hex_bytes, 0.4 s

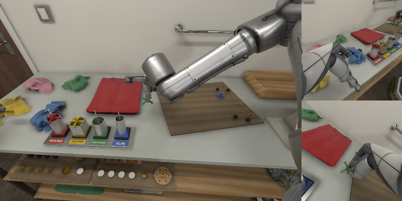R -13 387 486, -7 100 6, -4 -6 100, 4, tips 16 36 134, 17 65 136, 7 48 70, -11 45 62. L -623 390 354, 48 87 -15, -30 0 -96, 104, tips 9 10 133, 25 -112 135, 7 -113 135, -11 -113 131. Base. Head -15 40. Camera 536, 0 64 77, 100 0 0

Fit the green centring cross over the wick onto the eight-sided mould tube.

C9F6D872983D830477FFF800800800800800800800800800800800800800800800800800800000800800800800800800800800800800800800800800800800800
